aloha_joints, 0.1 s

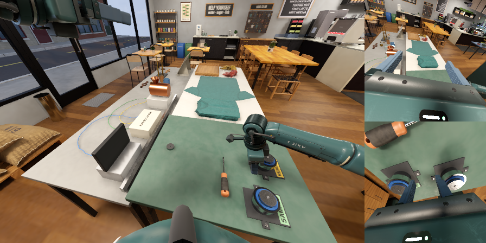R joints 65 53 -78 107 -112 103 -20, 414 -295 104, -8 -28 -96, 96 -29 0, 51. L joints 80 51 -30 121 -116 72 34, 490 176 575, 87 -47 -17, -47 -88 1, 110. Torso joints 469. Base. Camera 115 0 569, 79 0 -62, 0 -100 0
[1.396, 0.897, -0.528, 2.115, -2.018, 1.249, 0.594, 1.00, 1.142, 0.924, -1.355, 1.868, -1.955, 1.794, -0.358, 0.46, 0.469, 0.000, 0.000, 0.000]

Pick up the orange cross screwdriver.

[1.396, 0.897, -0.528, 2.115, -2.018, 1.249, 0.594, 1.00, 1.153, 0.894, -1.420, 1.969, -2.045, 1.808, -0.510, 0.48, 0.469, 0.000, 0.000, 0.000]
